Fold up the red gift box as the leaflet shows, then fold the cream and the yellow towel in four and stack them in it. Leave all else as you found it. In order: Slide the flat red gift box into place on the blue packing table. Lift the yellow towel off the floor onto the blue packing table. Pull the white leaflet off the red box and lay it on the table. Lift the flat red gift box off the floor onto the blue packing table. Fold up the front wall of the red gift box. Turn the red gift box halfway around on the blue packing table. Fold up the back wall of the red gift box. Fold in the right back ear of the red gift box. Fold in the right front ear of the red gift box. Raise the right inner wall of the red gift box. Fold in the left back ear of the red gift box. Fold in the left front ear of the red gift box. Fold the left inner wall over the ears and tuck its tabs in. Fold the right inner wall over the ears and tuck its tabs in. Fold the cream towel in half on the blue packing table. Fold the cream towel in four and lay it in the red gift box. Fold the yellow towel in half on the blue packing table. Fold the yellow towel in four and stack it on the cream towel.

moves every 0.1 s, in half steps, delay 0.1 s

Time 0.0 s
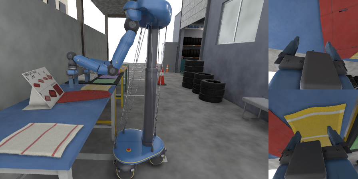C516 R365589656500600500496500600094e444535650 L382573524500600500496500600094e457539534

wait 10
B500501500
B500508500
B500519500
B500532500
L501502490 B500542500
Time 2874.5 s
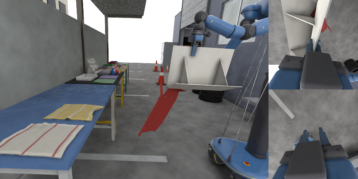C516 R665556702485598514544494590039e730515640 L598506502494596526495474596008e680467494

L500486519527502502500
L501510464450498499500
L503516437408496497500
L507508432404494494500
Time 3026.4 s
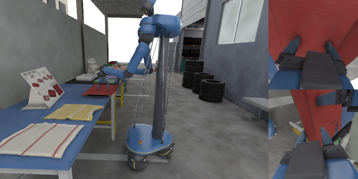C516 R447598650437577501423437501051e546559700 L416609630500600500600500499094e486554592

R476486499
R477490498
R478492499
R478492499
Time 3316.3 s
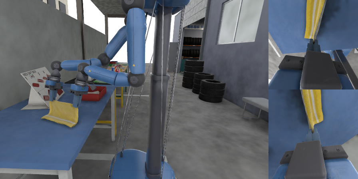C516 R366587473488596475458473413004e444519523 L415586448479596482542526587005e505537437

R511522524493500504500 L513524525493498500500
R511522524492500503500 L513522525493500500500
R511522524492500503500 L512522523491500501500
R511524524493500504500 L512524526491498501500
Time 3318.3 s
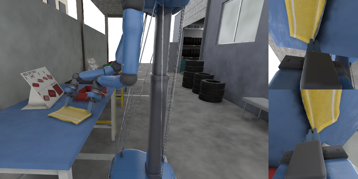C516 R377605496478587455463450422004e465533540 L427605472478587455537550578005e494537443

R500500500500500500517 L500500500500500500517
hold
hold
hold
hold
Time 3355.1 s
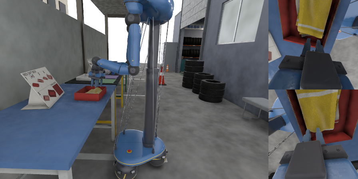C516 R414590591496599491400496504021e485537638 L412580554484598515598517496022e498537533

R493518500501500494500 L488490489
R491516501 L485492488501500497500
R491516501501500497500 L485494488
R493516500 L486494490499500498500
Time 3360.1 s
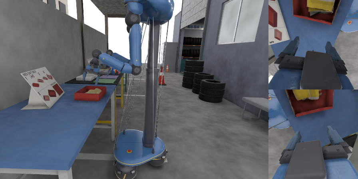C516 R417565625469595492405469504093e508536645 L412564527470595510595530496094e503537535

hold
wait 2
L500498500501500502500
hold
L502500499
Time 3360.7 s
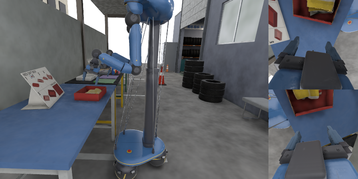C516 R416565625469595492405469504093e508536645 L412564527470595510595531496094e504537535

hold
L500500500
hold
hold
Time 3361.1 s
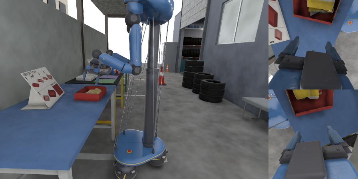C516 R416565625469595492405469504093e508536645 L413564527470595510595531496094e504537535

hold
hold
hold
hold
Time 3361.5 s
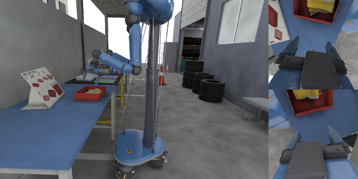C516 R416565625469595492405469504093e508536645 L412564527470595510595531496094e504537535

hold
hold
hold
hold
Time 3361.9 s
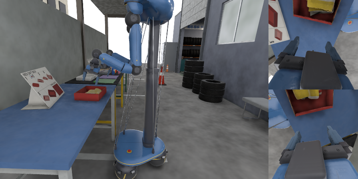C516 R416565625469595492405469504093e508536645 L412564527470595510595531496094e504537535

done
